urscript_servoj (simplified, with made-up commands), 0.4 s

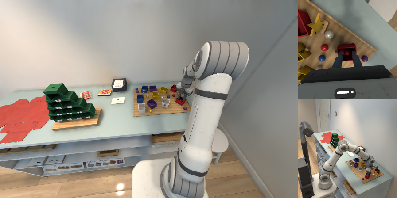R joints 19 23 105 0 52 31, 540 -163 50, 0 0 -100, -77 -64 0, 30. Torso joints 408. Base. Camera 6 142 584, 72 -7 -69, -9 -100 0
servoj([0.3294, 0.4050, 1.8260, 0.0033, 0.9152, 0.5452])
rq_move(186)
set_torso([0.408])
set_base([0.000, 0.000, 0.0000])

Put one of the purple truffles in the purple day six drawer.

servoj([0.3627, 0.2714, 1.9568, 0.0027, 0.9172, 0.3668])
rq_move(165)
set_base([0.000, 0.000, 0.0003])
